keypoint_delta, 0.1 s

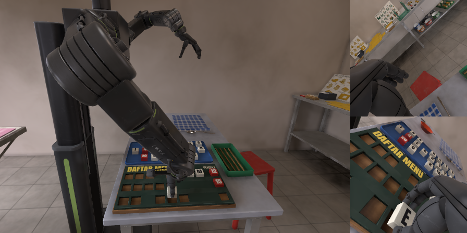R 2 424 497, 0 100 0, -9 0 100, 31, tips 13 16 104, 20 60 105, 5 60 105, -8 35 48, -18 35 43. L 78 12 1012, 0 100 0, -99 0 -11, 81, tips 13 10 103, 18 -89 104, 3 -90 105, -11 -90 102, -24 -88 86. Base. Camera 482, 1 32 95, 100 -3 0

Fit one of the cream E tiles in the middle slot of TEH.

R498506499504499517506499488t501515497i499493499m499492497r500500501l500500500 L500500500500500500500500500 B500500500
